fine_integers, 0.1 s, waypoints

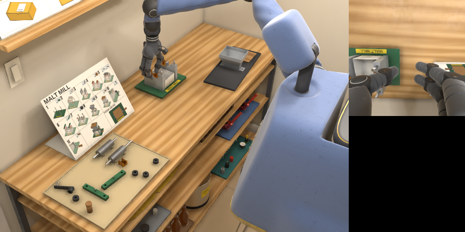R 850 -397 179, 2 0 -100, 7 100 0, 34, tips 0 -29 176, 15 28 178, -15 27 178. Base. Camera -147 1031 1297, 41 -67 -63, -85 -53 1
85027,-39694,17936,1128,31215,-66,3415,0,-2926,17648,1517,2752,17809,-1517,2725,17809,0,0,0

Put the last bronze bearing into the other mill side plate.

81220,-27821,15973,550,31276,305,3333,0,-2847,17642,1517,2763,17804,-1517,2705,17802,9,71,2
